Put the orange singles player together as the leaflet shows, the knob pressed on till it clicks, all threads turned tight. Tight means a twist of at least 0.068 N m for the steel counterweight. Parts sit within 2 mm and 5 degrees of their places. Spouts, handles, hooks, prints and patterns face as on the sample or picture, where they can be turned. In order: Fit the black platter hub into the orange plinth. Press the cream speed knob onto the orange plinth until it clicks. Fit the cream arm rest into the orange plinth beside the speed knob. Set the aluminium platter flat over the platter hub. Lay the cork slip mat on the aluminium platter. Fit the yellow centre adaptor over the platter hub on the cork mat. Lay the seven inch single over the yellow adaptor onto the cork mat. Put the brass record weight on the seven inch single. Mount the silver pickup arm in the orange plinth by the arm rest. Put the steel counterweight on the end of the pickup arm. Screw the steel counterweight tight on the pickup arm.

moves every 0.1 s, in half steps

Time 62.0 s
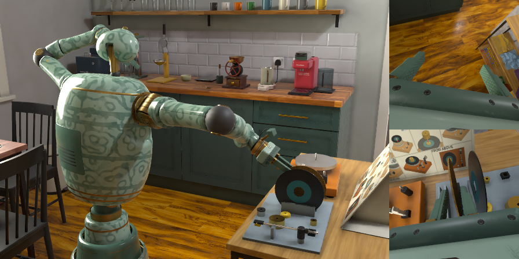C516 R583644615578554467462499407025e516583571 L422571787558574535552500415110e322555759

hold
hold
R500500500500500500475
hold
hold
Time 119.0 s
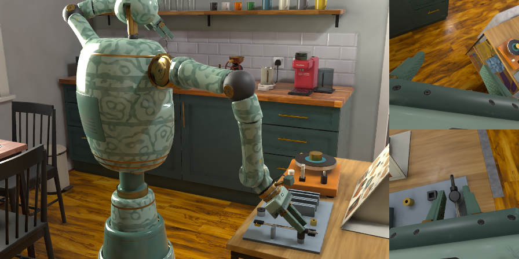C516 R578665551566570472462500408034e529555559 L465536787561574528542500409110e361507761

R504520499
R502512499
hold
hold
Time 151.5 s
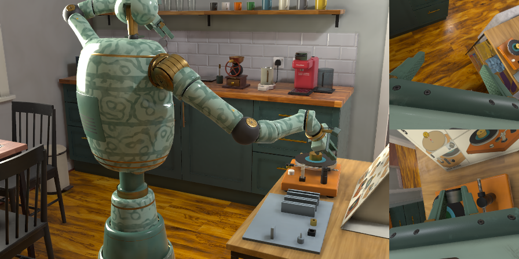C516 R631642653562573530472556422028e538598594 L465536787561574528542500409110e361507761

hold
R498500501500500500500
hold
hold
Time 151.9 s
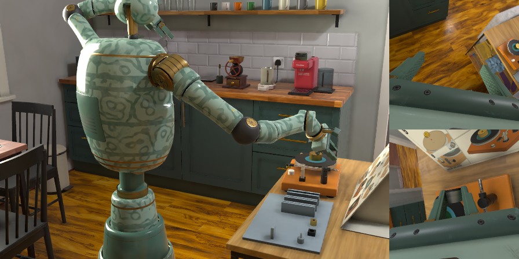C516 R631642653562572531472557422028e538598595 L465536787561574528542500409110e361507761

R505506488
R512512474
R521520456
R527528448
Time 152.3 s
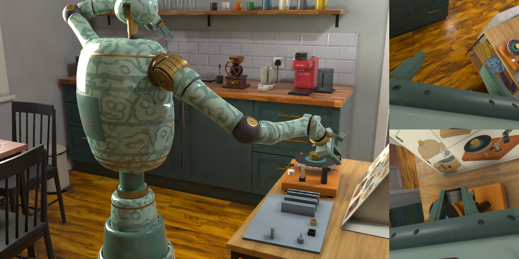C516 R635646646562572531472557422028e538597594 L465536787561574528542500409110e361507761

R523534456
R516538473
R511536491
R505530503
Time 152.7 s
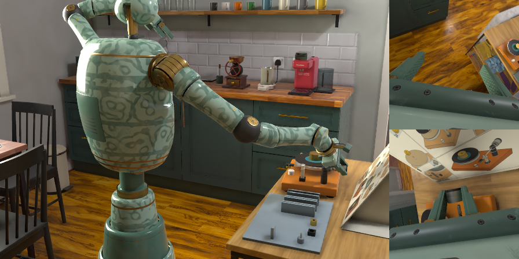C516 R638654642562572531472557422028e539597597 L465536787561574528542500409110e361507761

R498520507
R495508504
R494502502
R496498501
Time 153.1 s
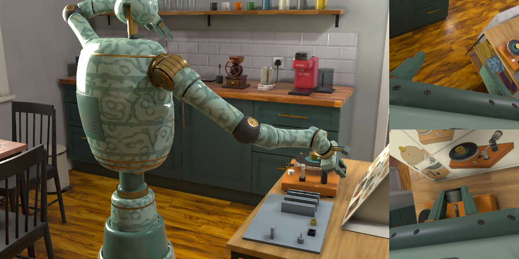C516 R637656643562572531472557422028e539598599 L465536787561574528542500409110e361507761

R497498500
hold
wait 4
R499498498
hold
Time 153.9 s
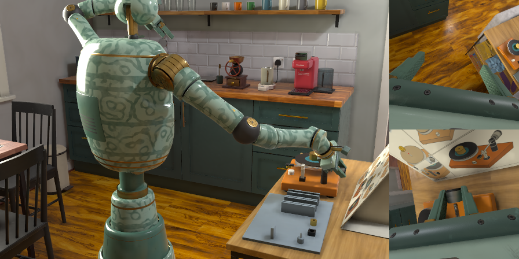C516 R637656643562572531472557422028e538598598 L465536787561574528542500409110e361507761

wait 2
R500498500
L500504500
Re498512494 L500512500e500508497
R498498501e498520488 L500518500e502516496
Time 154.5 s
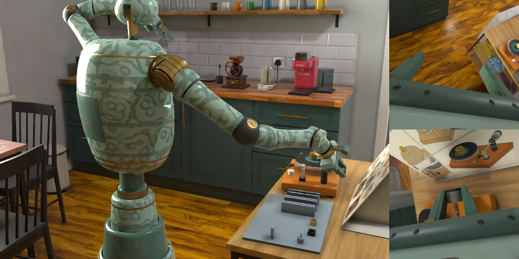C516 R637656643562573531472556422028e538599598 L465538787561574528542500409110e361508760

Re500520484 L500522500e500522497
R500494500e501518483 L500524500e502524499
Re503522482 L497530500e502530499
Re503524482 L497534500e500534500
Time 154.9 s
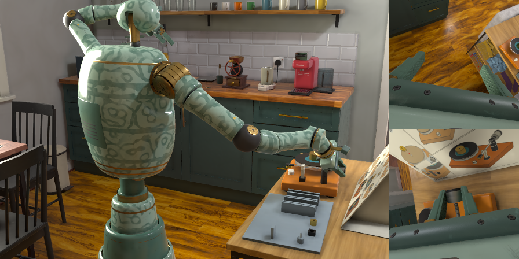C516 R637656643562572530472556422028e539604594 L465544788561574528542500409110e361513760

Re504526480 L500536500e501538502
R500496500502498499500e506526482 L500538500e503540500
Re506526482 L500542500e501542502
R500496500500500500500e507524484 L500540500e501542502
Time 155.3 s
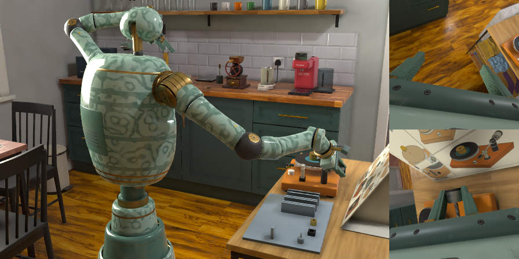C516 R637655643562572531473557423028e540610590 L466553788561574528542500409110e361522760

R498500501e508526485 L499542498e501544502
Re508526485 L499542498e501546502
Re508524485 L498538501e501544502
Re508522485 L498536501e503544503
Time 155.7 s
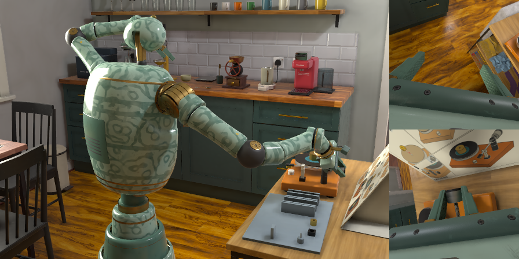C516 R637656643562572531472557422028e542615587 L466562788561574528542500409110e361532761

Re510522487 L499534498e503542503
R498500501e508518491 L499530498e501538502
Re506516492 L499526498e501532502
Re505512493 L499520498e500524500
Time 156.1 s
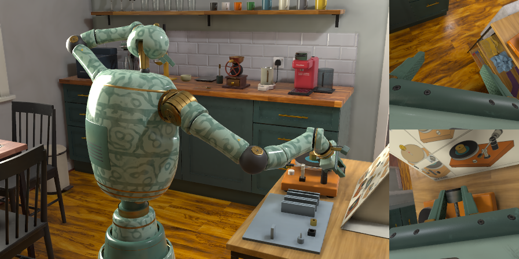C516 R637656643562572531472557422028e543620585 L466569788561574528542500409110e361541761

Re505508496 L497518500e500520500
R500500500 L497512500e500514500
hold
L499500498
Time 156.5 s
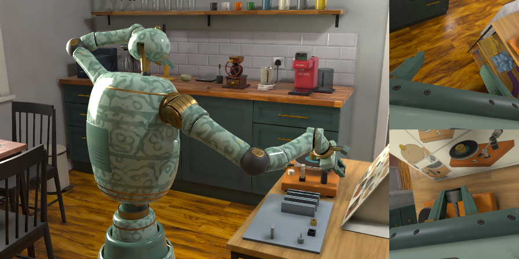C516 R637656643562572531472557423028e544621584 L465571788561574528542500409110e361544761

hold
hold
hold
hold
R499498498500498500500
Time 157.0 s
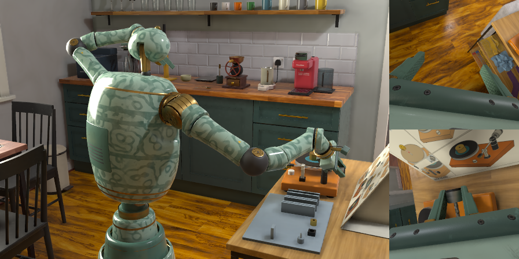C516 R637656643562572531473557422028e544621584 L465571787561574528542500409110e361544761

R499498498500496503500
R499498498
hold
R496500498
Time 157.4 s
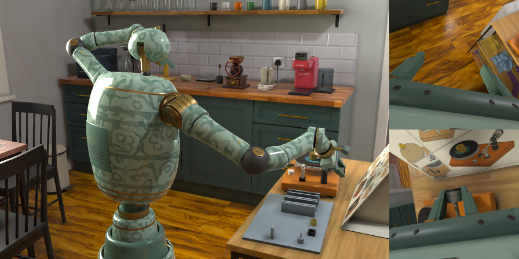C516 R637656643560573532473556422028e544620584 L465571787561574528542500409110e361544761

R494498500
R496498501
R496498501
R493500504
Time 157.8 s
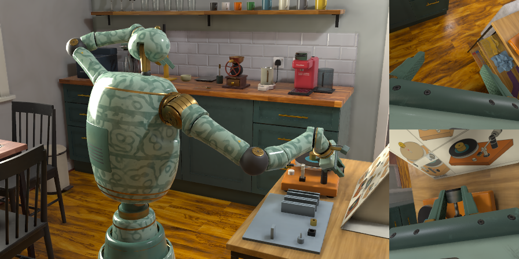C516 R636655643561573532473556422028e544620583 L465571787561574528542500409110e361544761

R490500503
R490500503
R490500503500498500500
R490500503
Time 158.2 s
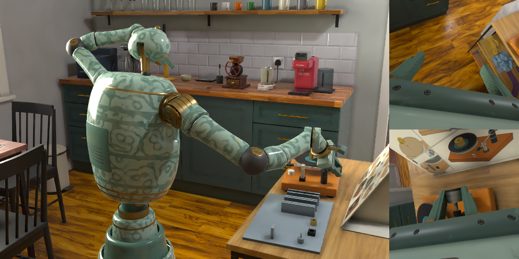C516 R634656644560573532474556422028e543620582 L465571787561574528542500409110e361544761

R490500503
R490500503
R490500503
R491500502
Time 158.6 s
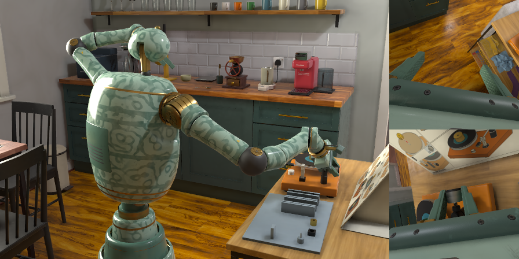C516 R632656644560573532474556422028e543620581 L465571787561574528542500409110e361544761

R494500502
R496500501
R496500501
hold
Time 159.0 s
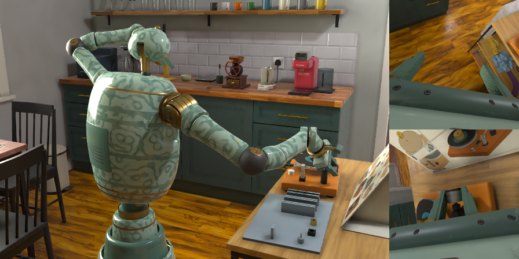C516 R631655645561573532474556422028e542619580 L465571787561574528542500409110e361544761

hold
hold
R497502500488500505500
R499502498477500509500
R499502498471500512500
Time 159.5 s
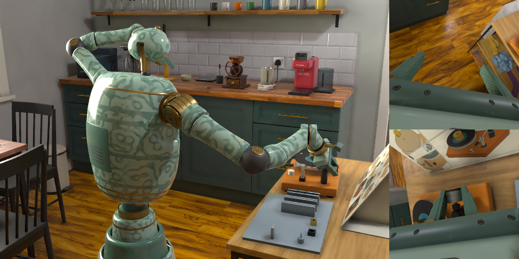C516 R631655645558577526472549417028e544619583 L465571787561574528542500409110e361544761

R497502497466500513500
R497504497465502514500
R497504497465502514500
R497502497463500515500
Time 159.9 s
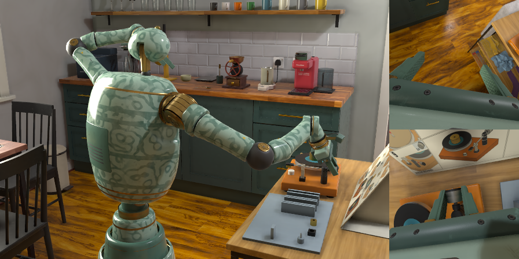C516 R631656644550587504468523408028e550619593 L465571787561574528542500409110e361544761

R497502497463500515500
R499502498464500513500
R499502498464500513500
R497502497465500514500
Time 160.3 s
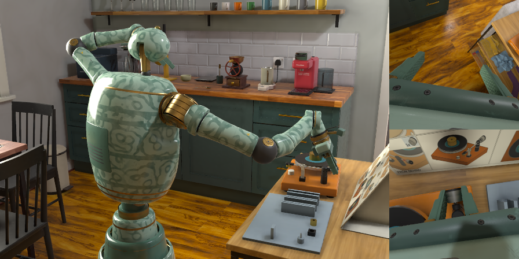C516 R631656644541589479467493406028e556618607 L465571787561574528542500409110e361544761

R497502497465500514500
R499502498465502514500
R499502498464502513500
R499502498464500513500
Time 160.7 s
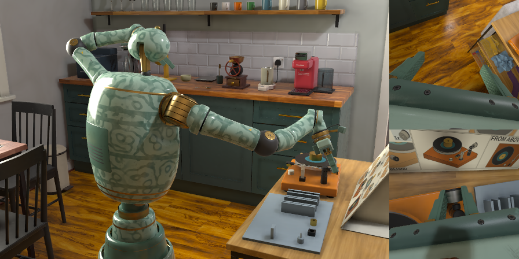C516 R630655644532584455469464412028e558616621 L465571787561574528542500409110e361544761

R499502498465500514500
R499502498469500513500
R499502498474500509513
R497502500485500504500
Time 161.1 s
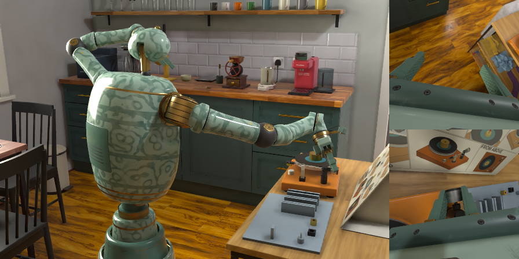C516 R630655643525573436474441423039e559613634 L465571788561574528542500409110e361544761

hold
hold
hold
hold
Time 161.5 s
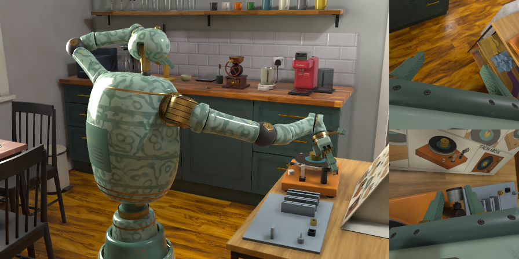C516 R630656643524572435474440424041e559613635 L465571787561574528542500409110e361544761

R503500497511496488500
R506500495525490474500
R505502496545494470500
R501502502565500471500
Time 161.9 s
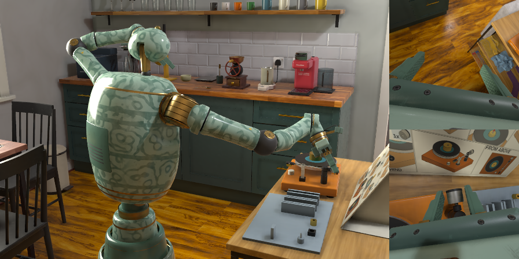C516 R631656643538578450470460414041e558618620 L465571787561574528542500409110e361544761

R501502504581502468500
R502500506589502466500
R502498506591502465500
R502494506591502465500
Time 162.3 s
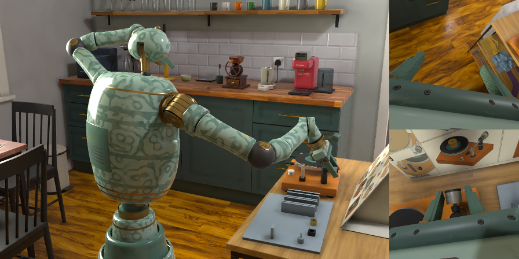C516 R631657644558582501466526410041e549619591 L465571787561574528542500409110e361544761

R502492509585500467500
R502490509575500471500
R501492507560500478500
R498494504544500484500e468522478
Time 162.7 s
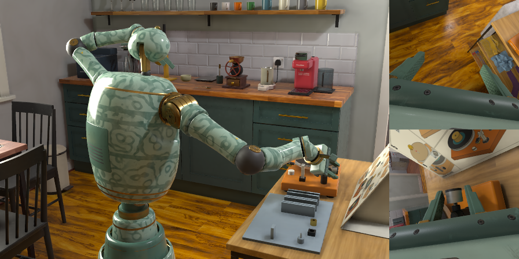C516 R632656645573556540475576439041e539616575 L465571787561574528542500409110e361544761

R500498500523500491500
hold
hold
hold
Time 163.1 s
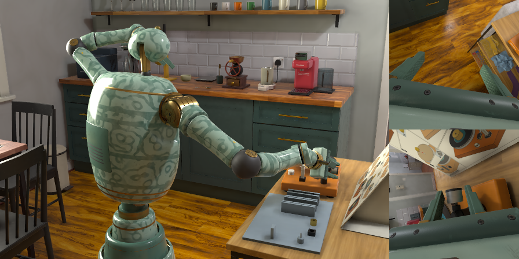C516 R632656645575548545478582448041e536619573 L465571787561574528542500409110e361544761

R499500498490500506484
R500500497476500512500
R499500496462498517500
R499504496449498520500
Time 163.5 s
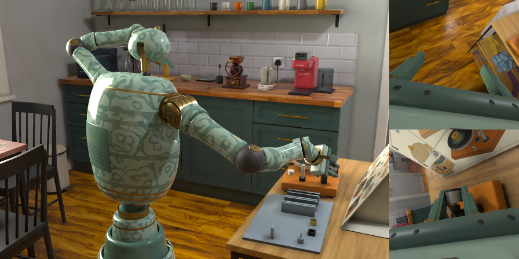C516 R632656645571561536473571435028e540615575 L465571787561574528542500409110e361544761

R498504494437498525500
R498504494430498528500
R498504491424498531500
R496502493419496532500
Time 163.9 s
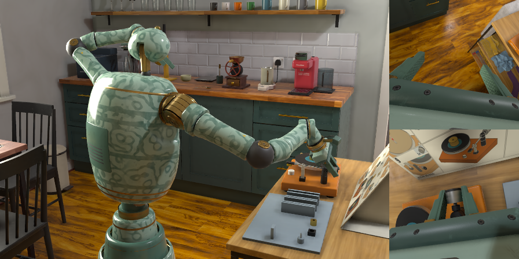C516 R631657644555584499465522409028e551617592 L465571787561574528542500409110e361544761

R498498494421496530500
R498496494424498528500
R498496494431498524500
R499496496443498522500
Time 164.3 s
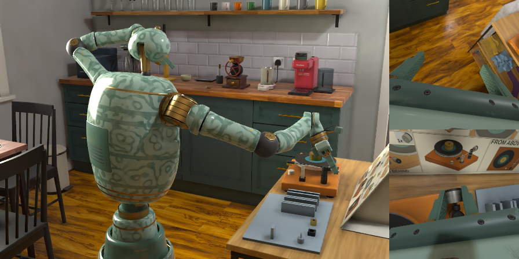C516 R631656643538580453470463412028e558617618 L465571788561574528542500409110e361544761

R499498496456498516500
R499498498471498509500
R499500498499500498500
R500500500525502489513
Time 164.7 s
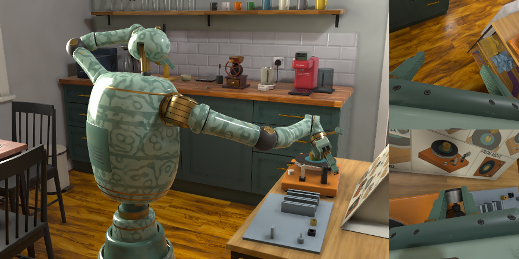C516 R631656643533571438474443422028e559616628 L465571788561574528542500409110e361544761

R501502502550502481500
R503504503567504474500
R501504504582504470500
R501502504589504466500
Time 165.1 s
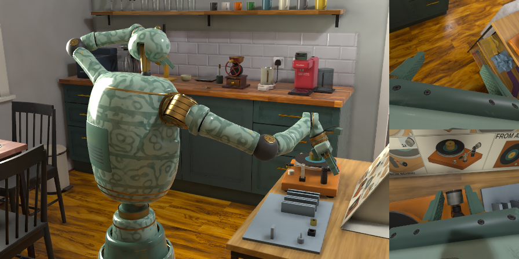C516 R631657643546585474466490407041e556618606 L465571788561574528542500409110e361544761

R501498507591504465500
R502494509591502465500
R502492509583502468500
R501490507578500471500e449488425
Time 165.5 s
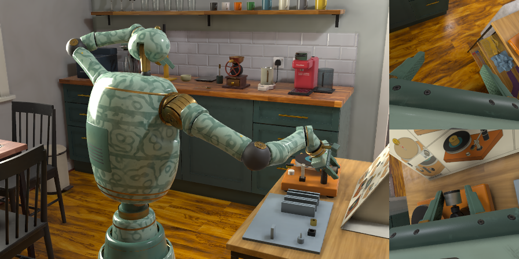C516 R632657644566571525468557424041e544615579 L465571787561574528542500409110e361544761

R500490506561500477500
R500494503541500483494
R501498502513500494500
R500502500487500506486
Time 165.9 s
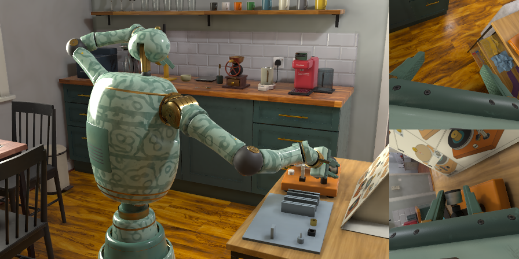C516 R632656645574552543476580445035e538616573 L465571787561574528542500409110e361544761

R497502497465498514500
R496504495450498519500
R496506495439498523500
R496504495430498528500
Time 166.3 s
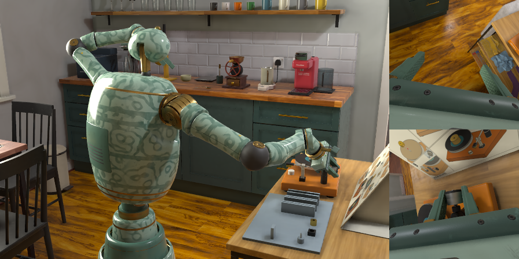C516 R632657644565573522468552421029e545615581 L465571787561574528542500409110e361544761

R495504494424496531500
R496500493419496532500
R496500493420496529500
R498498494424498528500
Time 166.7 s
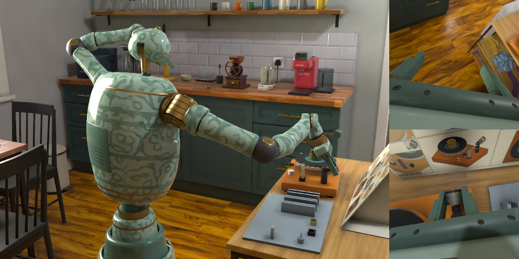C516 R631657643546586476467491406028e556617605 L465571787561574528542500409110e361544761

R498496494431498524500
R497496497440498522500
R497496497453498516500
R497496497468500512500
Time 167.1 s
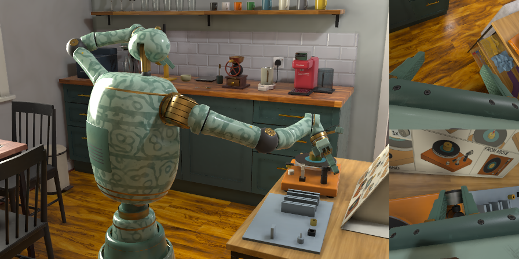C516 R631656643533573441474446420028e559616626 L465571788561574528542500409110e361544761

R497500497496502501500
R498502501523502491513
R500504500547502481500
R501504502563502475500
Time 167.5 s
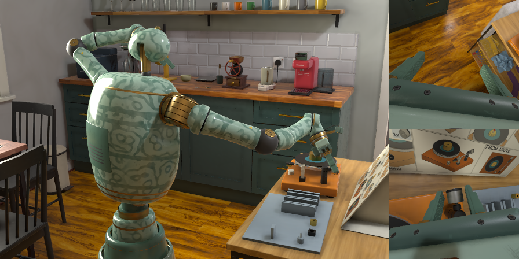C516 R631656643537578450470459414041e558617620 L465571788561574528542500409110e361544761

R501504504578504471500
R502502506589504466500
R502498506592504463500
R502494506589504466500
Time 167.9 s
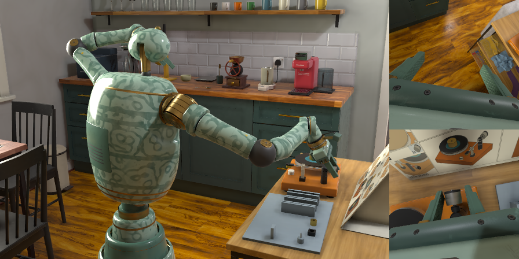C516 R631657644556583501465525410041e550617591 L465571787561574528542500409110e361544761

R504492507583502468500
R502490509578500471500
R500492506563500475500
R498494501545500482494
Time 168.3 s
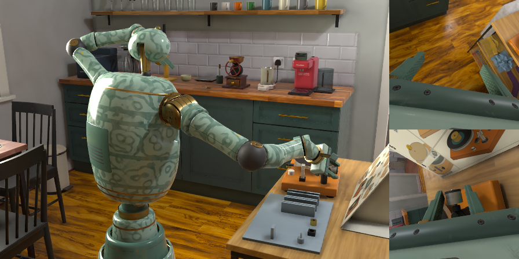C516 R632656645572557540474575439041e540613574 L465571787561574528542500409110e361544761

R500498500516500494500
R500502500488500505489
R499502498466498513500
R497504497450498519500
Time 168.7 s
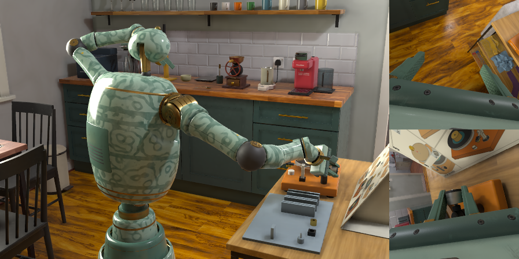C516 R632656645571560538473572436029e541612574 L465571787561574528542500409110e361544761

R498506494439498523500
R498506494431498527496
R495504494424496531500
R496500493419496532500
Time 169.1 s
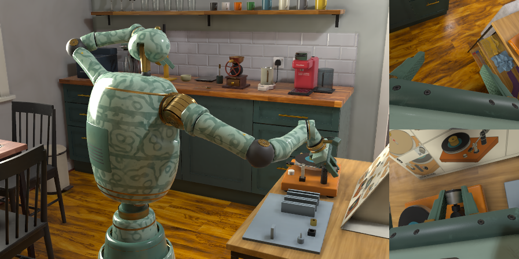C516 R631657644556583502466525410029e551616590 L465571787561574528542500409110e361544761

R498498494420496529500
R498496494422498529500
R496496495430498526500
R497496497440498522500
